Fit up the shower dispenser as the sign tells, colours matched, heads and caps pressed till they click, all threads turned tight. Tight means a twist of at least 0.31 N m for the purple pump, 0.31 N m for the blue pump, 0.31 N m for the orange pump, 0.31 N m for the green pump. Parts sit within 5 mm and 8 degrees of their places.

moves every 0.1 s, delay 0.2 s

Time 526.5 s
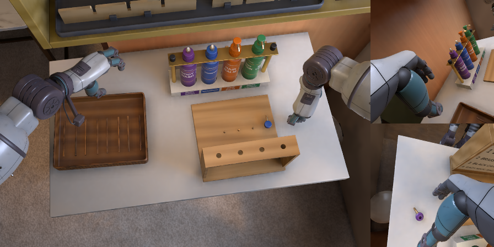C570 R604778374519587546468550420119t521487652i530628654m506630654e669682295 L449728370518595526446531421067t522486653i530398655m506398654e365676240

R486497492492500503500t500513501i500491500m500490500
R478496488489500504500t500512500i500491500m500490500
R473496485486500506500t500511500i500490500m500490500
R470496483484500506500t500511500i500489500m500489500e483503515
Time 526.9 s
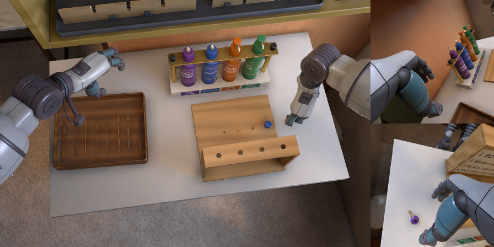C570 R599777370515591538466541415093t521503653i530616655m506619654e666683297 L449728370517595526446531421067t522486653i530398655m506398654e365676240

R469498482483500507500t500511500i500489500m500489500e482505516
R469499483483500507500t500511500i500490500m500489500e481507516
R470501483484500506500t500509500i500490500m500489500
R472499484485499506500t500508500i500489500m500489500
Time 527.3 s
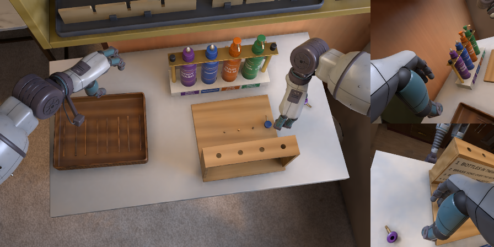C570 R588776364508598520464521409069t521516653i530603655m506606654e661684302 L449728370518595526446531421067t522486653i530398655m506398654e365676240

R478500487488499505500t500508500i500489500m500489500
R485501491491500504500t500508500i500489500m500490500
R492500496t500507500i500495500m500490500
R497500498498500501500t500502500i500496500m500495500
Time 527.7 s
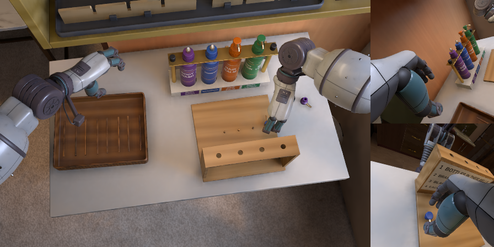C570 R577776357500600501463501407044t521526653i530590655m506592654e655688307 L449728370518595526446531421067t522486653i530398655m506398654e365676240

Rt500499500i500499500m500499500
Rt501509498i500492499m500498499
Rt500502500i500499500m500498500
Rt500506499i500497499m500498500
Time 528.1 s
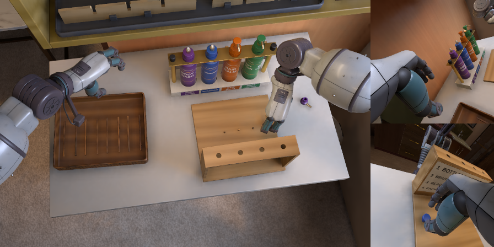C570 R576776356499600498463497407035t521530653i530584655m506586654e653690307 L449728370518595526446531421067t522486653i530398655m506398654e365676240

Rt500497501i500503501
R500502500
R500508500
R500514500t500499500e496503502
R500519500
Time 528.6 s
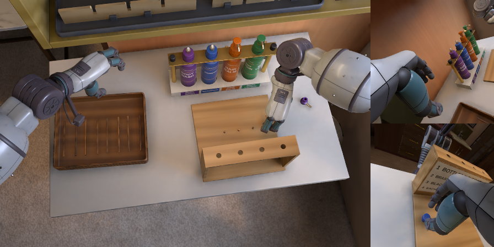C570 R576777356499600498463497407030t522533653i530584655m506584654e653690307 L449728370518595526446531421067t522486653i530398655m506398654e365676240

R499519500
R499518499
R500511500
R500506499
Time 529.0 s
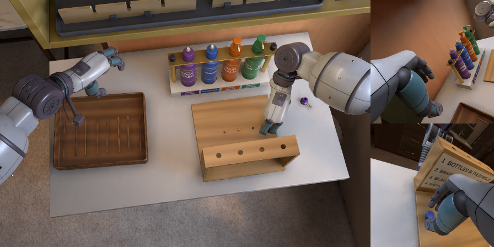C570 R576784356499600497463497407031t522532653i530584655m506584654e651693308 L449728370518595525446531421067t522486653i530398655m506398654e365676240

R500502499
hold
hold
Rt500501500i500497499
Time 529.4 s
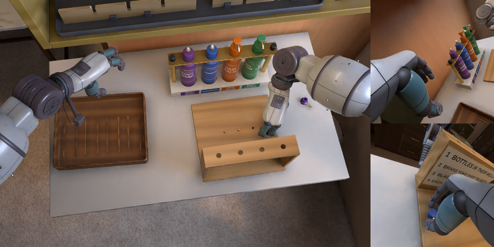C570 R576786356499600498463497407031t522532653i530584655m506584654e651694308 L449728370518595526446531421067t522486653i530398655m506398654e365676240

Rt500504500i500494499m500496500
Rt500505500i500494500
Rt500505500i500496500m500496500
Rt500504500i500495500m500496500
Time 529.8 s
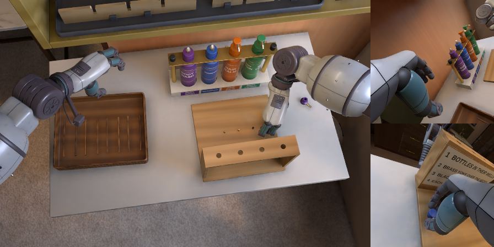C570 R576786356499600498463497407024t522535653i530579654m506581654e651694308 L449728370518595526446531421067t522486653i530398655m506398654e365676240

Rt500504500i500499500m500496500
Rt499504500m500496500
Rt500501499i500498499m500499500
Rt501515495i499488496m500496498
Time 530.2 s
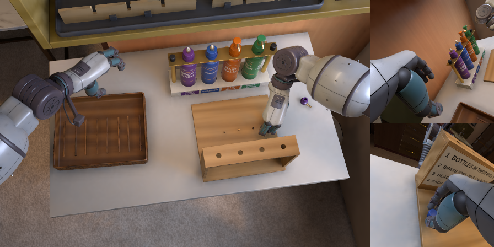C570 R576786356499600498463497407018t522539654i530577655m506577655e651694308 L449728370518595526446531421067t522486653i530398655m506398654e365676240

Rt502525491i499482494m500492496
Rt502525491
Ri500483494
Rm501492497
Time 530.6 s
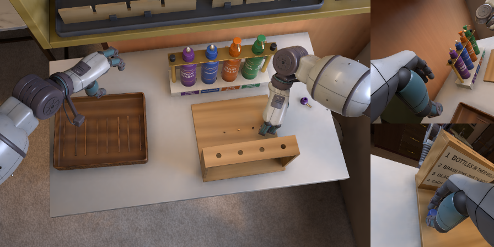C570 R576786356499600498463497407014t521541652i530575654m505576654e651694308 L449728370518595526446531421067t522486653i530398655m506398654e365676240

Rt503524492
hold
hold
R500492500
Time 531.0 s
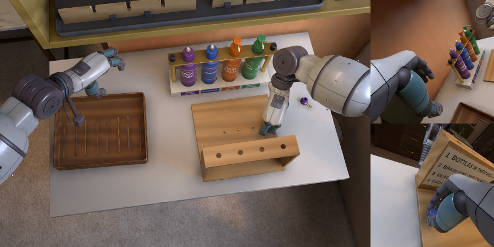C570 R576786356499600498463497407013t521541653i531574654m506576654e651694308 L449728370518595526446531421067t522486653i530398655m506398654e365676240

R499484501500502500500
R495477504500508500500e506489498
R492477506500515500500e507489497
R490477508500519500500e508490496
R489480508500520500500t504526490i499482493m500491496
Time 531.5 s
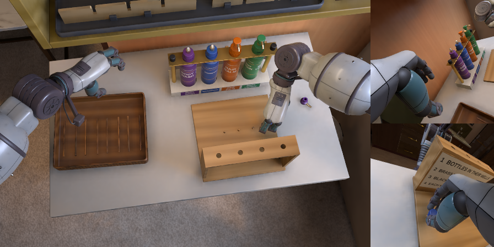C570 R574780357499600498457498410013t521541653i531574654m506576654e653690307 L449728370518595526446531421067t522486653i530398655m506398654e365676240

R489483507500520500500t504530488i498480492m500489495
R489483508500520500500t505533486i498478491m501488495
R490483508500520501500
R491483507500520501500i500477491e510491493
